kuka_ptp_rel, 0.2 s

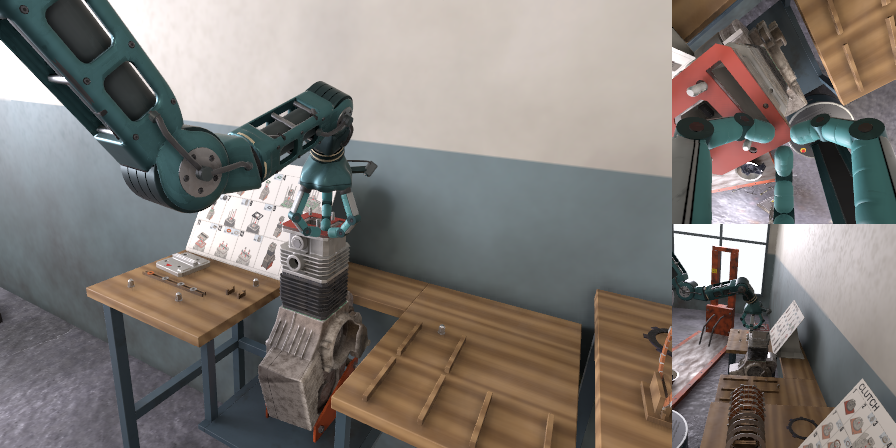R joints 7 29 81 23 -76 145, 593 -21 214, 1 -1 -100, -87 -49 0, 18, tips 0 -19 135, 14 8 136, -15 9 135. Torso joints 796. Base. Camera -37 -407 485, 82 47 -32, 51 -86 4

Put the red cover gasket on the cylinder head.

PTP_REL {A1 0.01, A2 -0.08, A3 -0.30, A4 0.04, A5 0.35, A6 -0.16}
GRIP(15.9)
